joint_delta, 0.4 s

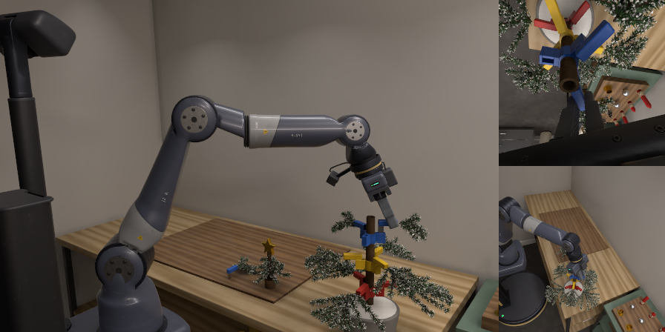R joints 50 34 58 -5 65 13, 437 -473 285, 19 -36 -91, 88 48 0, 11. Torso joints 507. Base. Camera -466 -814 590, 76 63 -18, 63 -77 -4

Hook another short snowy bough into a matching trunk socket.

R500504523499473502489 B500500500
